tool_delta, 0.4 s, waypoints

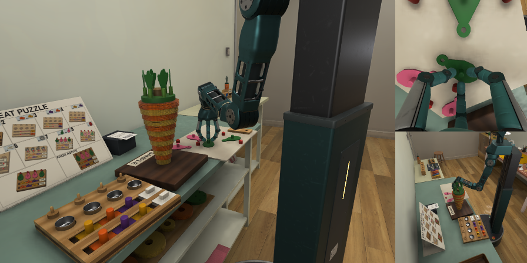R 38 384 1102, 0 100 0, -5 0 -100, 26, tips 0 -20 153, 19 11 152, -19 11 152. Base. Camera 1185, -1 30 95, 100 3 0

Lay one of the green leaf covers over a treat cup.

R500500512500500500486t500509500i494497500m506497500 B500500500
